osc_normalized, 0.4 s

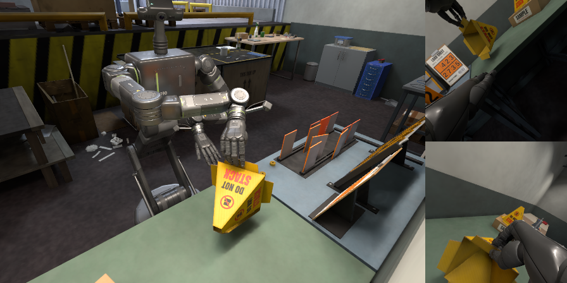R 620 -57 1049, 38 -15 -91, 53 -77 35, 0, tips 16 40 123, 21 52 126, 4 50 124, -13 48 121, -27 48 108. L 291 37 809, 26 -5 -97, -95 19 -26, 29, tips 55 -104 74, 27 -144 97, 4 -153 102, -18 -145 97, -40 -123 85. Base. Camera 1018 -504 1487, -66 54 -53, 62 79 3

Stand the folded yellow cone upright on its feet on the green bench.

[0.069, -0.080, -0.008, -0.150, -0.213, 0.346, 1.00, 0.000, 0.000, 0.000, 0.000, 0.000, 0.000, 0.000, 0.000, 0.000, 0.000, 0.000, 0.000, 0.000, 0.000, 0.000, 0.000, 0.000, 0.000, 0.000, 0.000, 0.000, 0.39, 0.000, 0.000, 0.000, 0.000, 0.000, 0.000, 0.000, 0.000, 0.000, 0.000, 0.000, 0.000, 0.000, 0.000, 0.000, 0.000, 0.000, 0.000]
